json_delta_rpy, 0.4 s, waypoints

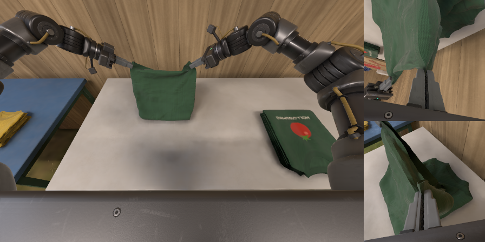R 669 -52 259, 27 75 -60, 94 -34 0, 3. L 670 246 259, 27 -75 -60, 94 33 0, 2. Base. Head 0 55. Camera 123 0 579, 57 0 -82, 0 -100 0

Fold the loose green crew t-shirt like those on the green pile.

{"right": {"position": {"x": -59.0, "y": -0.1, "z": 32.9}, "rotation": {"roll": 1.5, "pitch": -0.3, "yaw": 10.6}, "grip": 0.05}, "left": {"position": {"x": -59.7, "y": 0.4, "z": 32.9}, "rotation": {"roll": -1.8, "pitch": -0.2, "yaw": -10.6}, "grip": 0.00}, "base": {"forward": -0.1, "left": 0.0, "turn_left": 0.0}}
